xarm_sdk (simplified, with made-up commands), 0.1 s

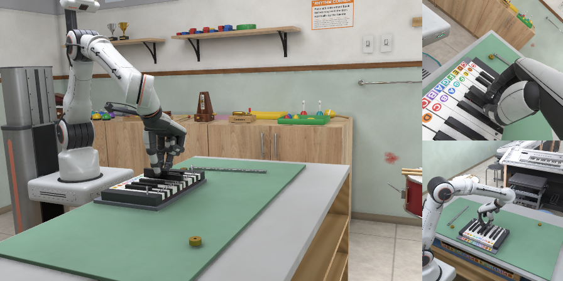R 510 -119 90, -4 3 -100, -7 100 3, 7, tips 22 50 176, 33 79 178, 9 76 178, -14 61 79, -31 60 72. Base. Camera 1200 -1173 387, -43 89 -17, 90 43 -4
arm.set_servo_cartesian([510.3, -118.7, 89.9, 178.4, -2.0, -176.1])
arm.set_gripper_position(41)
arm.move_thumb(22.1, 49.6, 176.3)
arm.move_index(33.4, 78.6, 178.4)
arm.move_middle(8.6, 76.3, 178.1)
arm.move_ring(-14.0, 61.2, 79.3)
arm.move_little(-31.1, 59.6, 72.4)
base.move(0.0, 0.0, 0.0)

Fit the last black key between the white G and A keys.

arm.set_servo_cartesian([510.2, -118.8, 84.2, 178.4, -1.9, -176.1])
arm.set_gripper_position(0)
arm.move_thumb(23.6, 68.9, 169.8)
arm.move_index(31.7, 70.3, 175.6)
arm.move_middle(7.8, 64.8, 172.3)
arm.move_ring(-14.2, 61.6, 78.9)
arm.move_little(-30.6, 59.6, 72.5)
